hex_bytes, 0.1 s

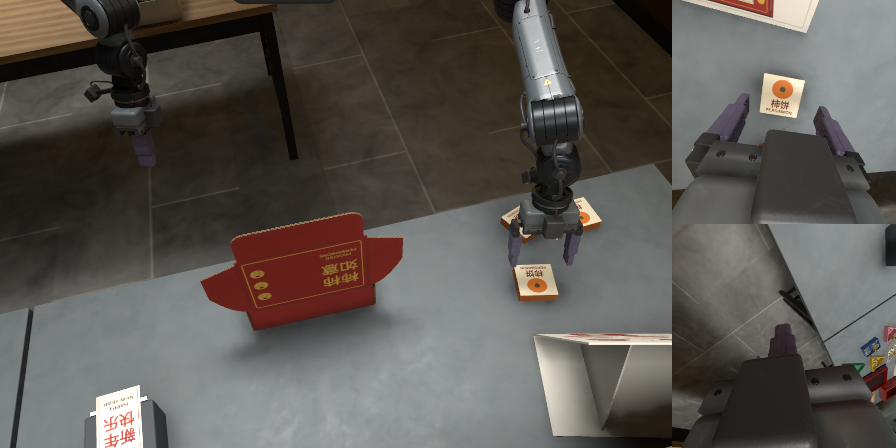R -438 770 810, -4 96 -27, -12 -28 -95, 0. L 327 922 637, -1 96 -27, -100 0 2, 94. Base. Camera 1861, -6 78 63, 100 8 0

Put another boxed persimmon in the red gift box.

800800800800800800FFA7FB7FA827800800800000800800800
